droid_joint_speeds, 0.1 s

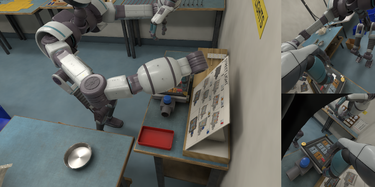R joints 117 33 -80 70 -58 91 101, 795 -115 999, -2 0 -100, -48 87 1, 45, tips 22 25 153, 34 90 155, 9 91 155. L joints 101 42 -42 109 115 -102 -42, 586 128 1127, 0 1 -100, 42 91 1, 46, tips 22 -24 153, 34 -90 155, 9 -91 154. Torso joints 392. Base. Camera 989 -912 1769, -35 61 -71, 91 39 -12

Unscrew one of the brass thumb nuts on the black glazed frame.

[-0.10, -0.08, -0.04, -0.10, -0.08, -0.05, -0.20, 0.65, 0.000, 0.019, -0.005, 0.000, 0.000, 0.000, 0.000, 0.000, 0.000, 0.28, 0.03, -1.01, -0.18, 0.30, -0.14, -1.69, 0.65, 0.000, -0.016, -0.005, 0.000, 0.000, 0.000, 0.000, 0.000, 0.000, 0.002, 0.000, 0.000, 0.00]
